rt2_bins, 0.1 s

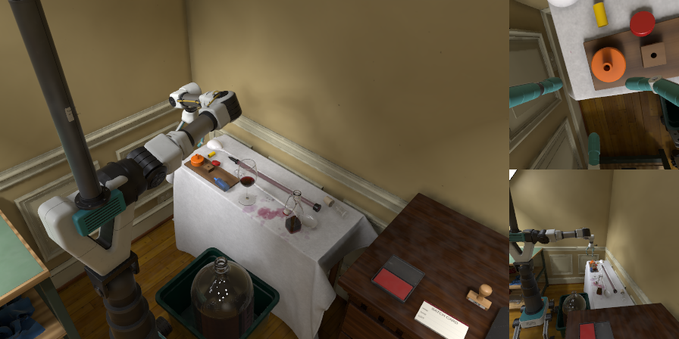R 427 -742 855, 18 -5 -98, -65 74 -15, 88, tips 0 -50 200, 43 25 200, -43 25 200. Base. Camera -787 329 1992, 47 -61 -64, -79 -62 2

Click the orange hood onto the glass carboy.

0 123 122 117 122 132 132 126 128 128 128 128 128 128 128 128 128 128 128 128
